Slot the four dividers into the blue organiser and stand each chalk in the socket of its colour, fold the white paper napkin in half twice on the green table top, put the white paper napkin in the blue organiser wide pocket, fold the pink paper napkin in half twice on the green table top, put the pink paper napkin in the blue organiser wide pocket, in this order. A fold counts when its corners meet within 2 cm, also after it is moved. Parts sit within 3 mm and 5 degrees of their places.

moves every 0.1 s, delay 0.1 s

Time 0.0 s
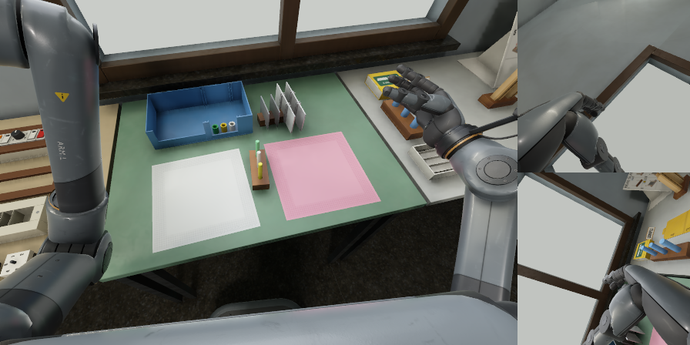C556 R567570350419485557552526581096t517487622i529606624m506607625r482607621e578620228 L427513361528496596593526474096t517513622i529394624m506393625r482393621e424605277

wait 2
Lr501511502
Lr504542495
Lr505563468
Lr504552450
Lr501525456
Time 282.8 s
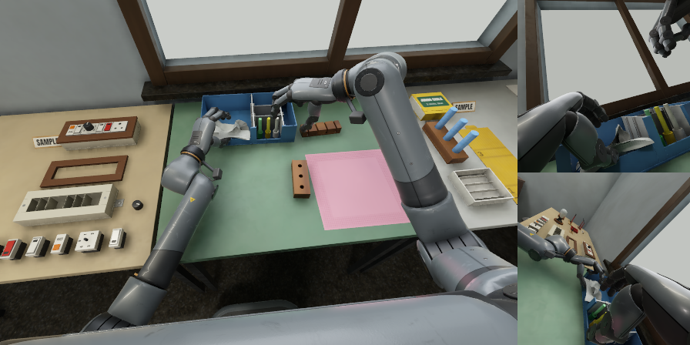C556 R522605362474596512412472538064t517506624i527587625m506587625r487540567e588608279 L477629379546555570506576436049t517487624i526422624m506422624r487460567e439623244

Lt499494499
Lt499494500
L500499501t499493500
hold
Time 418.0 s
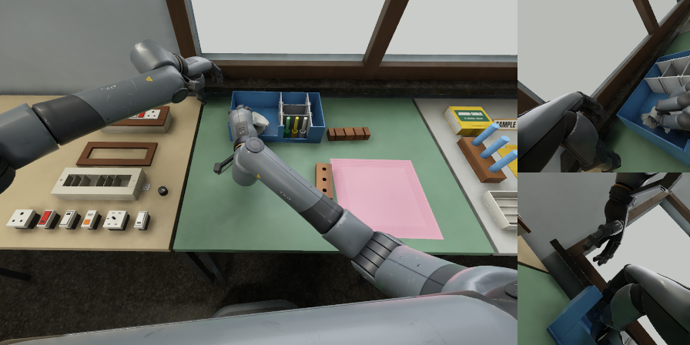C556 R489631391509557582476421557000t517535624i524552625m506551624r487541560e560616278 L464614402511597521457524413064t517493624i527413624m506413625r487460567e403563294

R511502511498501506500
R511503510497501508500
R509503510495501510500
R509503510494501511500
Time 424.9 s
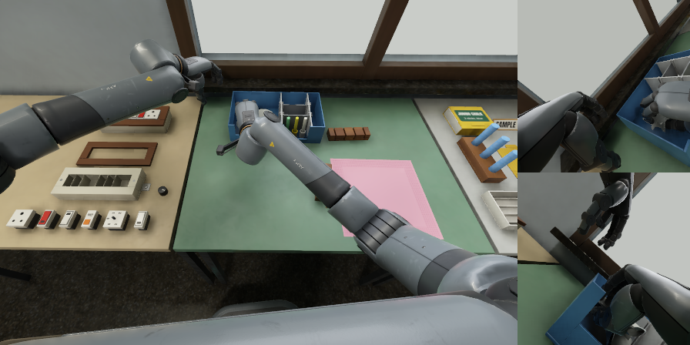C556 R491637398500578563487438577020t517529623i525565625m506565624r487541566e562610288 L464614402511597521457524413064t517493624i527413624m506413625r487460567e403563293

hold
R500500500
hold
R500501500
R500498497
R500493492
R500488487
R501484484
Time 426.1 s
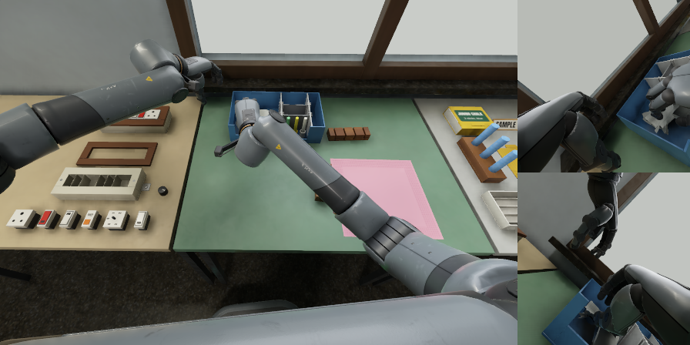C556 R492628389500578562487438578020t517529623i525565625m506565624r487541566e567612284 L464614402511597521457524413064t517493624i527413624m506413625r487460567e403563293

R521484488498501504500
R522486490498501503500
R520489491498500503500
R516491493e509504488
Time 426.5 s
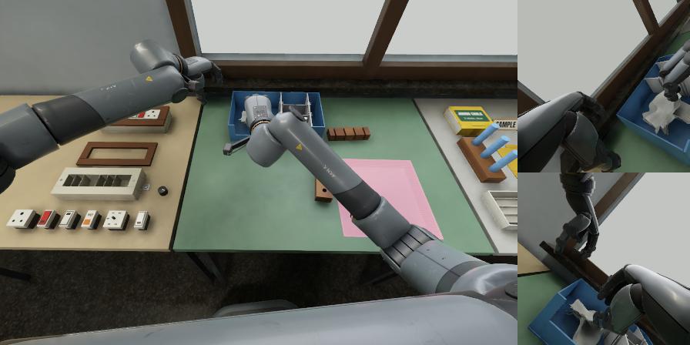C556 R499621384497580560491439579020t517529623i525565625m506565624r487541566e575612280 L464614402511597521457524413064t517493624i527413624m506413625r487460567e403563294

R511494496499500502500e499507487
R505497498
R501499500500501500500
hold
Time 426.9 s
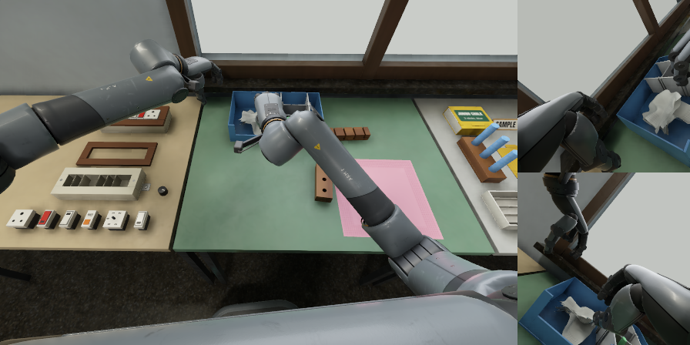C556 R504618381494580559492441580020t517529623i525565625m506565624r487541566e577614276 L464614402511597521457524413064t517493624i527413624m506413625r487460567e403563294

hold
R494503510500500502500
R488507521500500504500
R485509527500500505500
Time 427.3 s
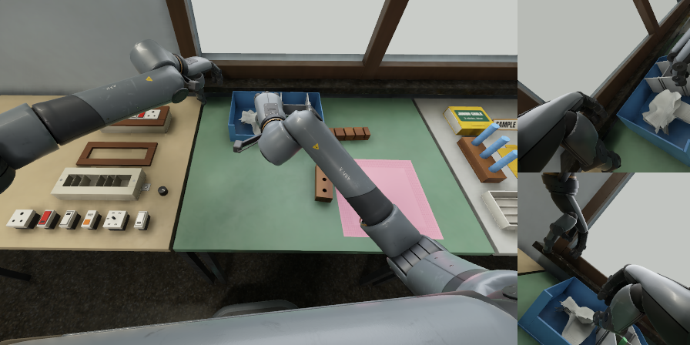C556 R503619383494580559493440580020t517529623i525565625m506565624r487541566e576614277 L464614402510597521457524413064t517493624i527413624m506413625r487460567e403563294

R486510528500500505500
R486509528501500506500
R486509527501500506500
R487513525500500505500
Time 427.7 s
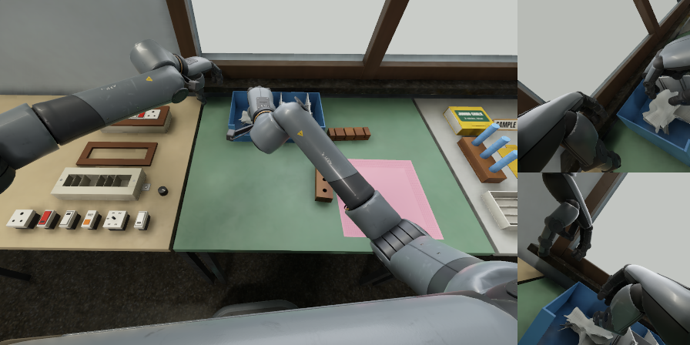C556 R497623395488580559498440580020t517529623i525565625m506565624r487541566e568611284 L464614402510597521457524413064t517493624i527413624m506413625r487460567e403563293

R489517522500500504500e481496509
R493522512
R497524501e496501498
R499520496e503501498
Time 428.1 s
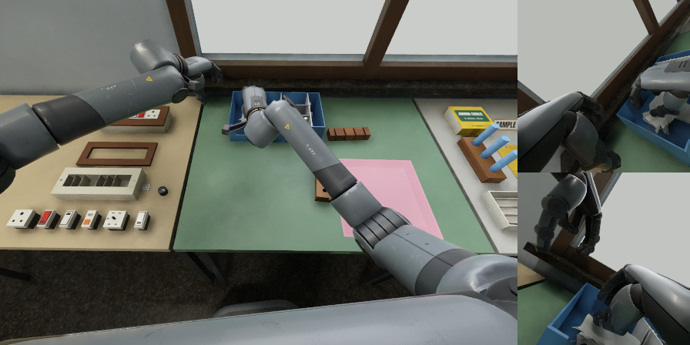C556 R492630404484579559502440580020t517529623i525565625m506565624r487541566e561610288 L464614402510597521457524413064t517493624i527413624m506413625r487460567e403563293

R500514495e505500499
R500508497e503501499
R500502499500499501500e502500499
R500500499
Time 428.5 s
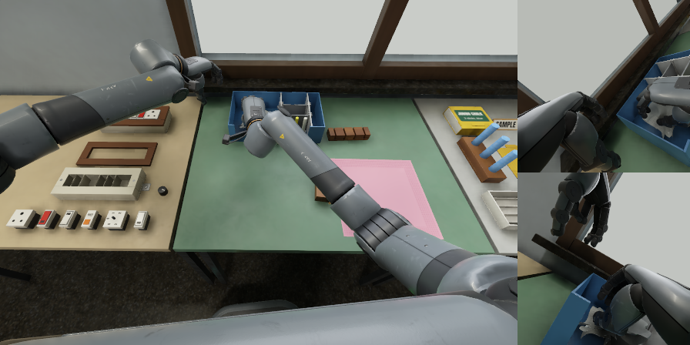C556 R492637402483579560501440580020t517529623i525565625m506565624r487541566e562610288 L464614402510597521457524413064t517493624i527413624m506413625r487460567e403563293

R501499499500500500500
hold
R500500500
hold
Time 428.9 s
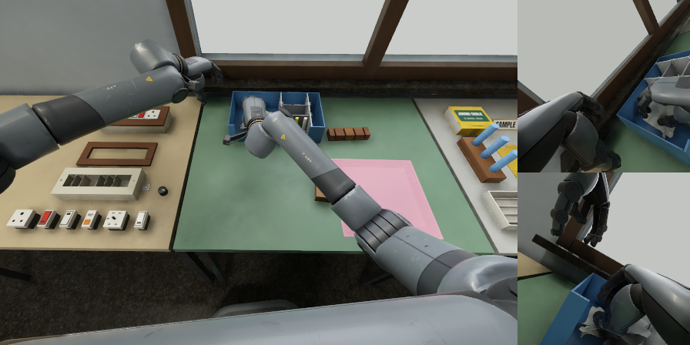C556 R492637402483579559501440580020t517529623i525565625m506565624r487541566e562610287 L464614402511597521457524413064t517493624i527413624m506413625r487460567e403563293

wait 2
R501502500
R501505500
R501506499
R501506498
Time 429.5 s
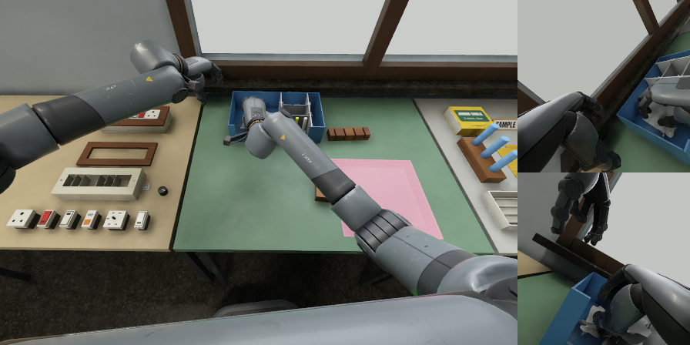C556 R492638402483579559501440580020t517529623i525565625m506565624r487541566e562610287 L464614402511597521457524413064t517493624i527413624m506413625r487460567e403563294

R502504496
R503502495
R504501494
R503501494
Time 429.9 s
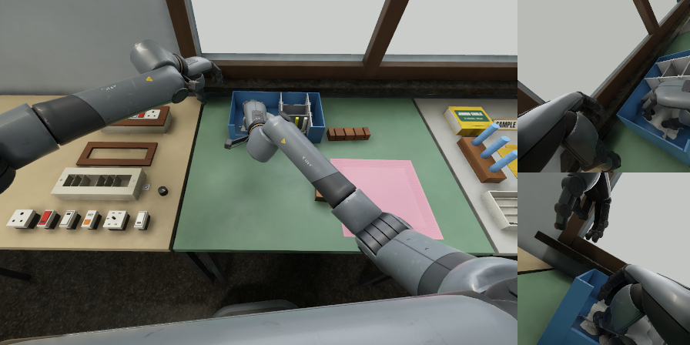C556 R493639401483579559501440580020t517529623i525565625m506565624r487541566e563611286 L464614402511597521457524413064t517493624i527413624m506413625r487460567e403563293

R502500496
hold
hold
hold
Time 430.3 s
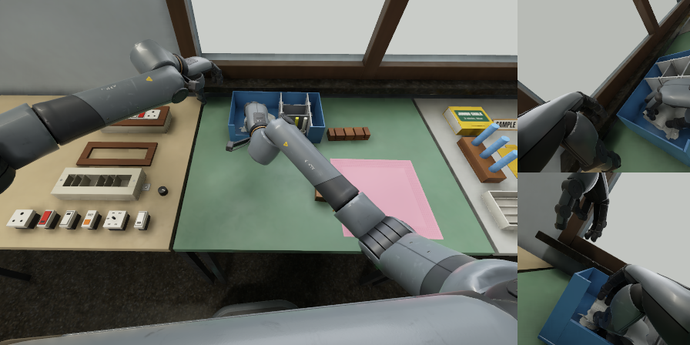C556 R494640399483579559501440580020t517529623i525565625m506565624r487541566e564612285 L464614402511597521457524413064t517493624i527413624m506413625r487460567e403563293

R500497501
R500493501
R500489500
R500487500
R501485499
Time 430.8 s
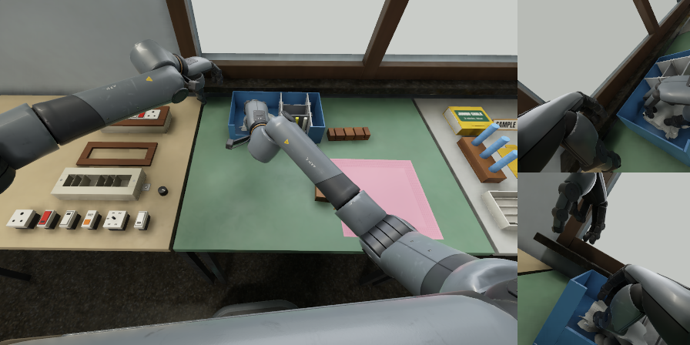C556 R494637399483579559501440580020t517529623i525565625m506565624r487541566e564611285 L464614402511597521457524413064t517493624i527413624m506413625r487460567e403563293

R503484499
R502484499
R502486499
R502487499
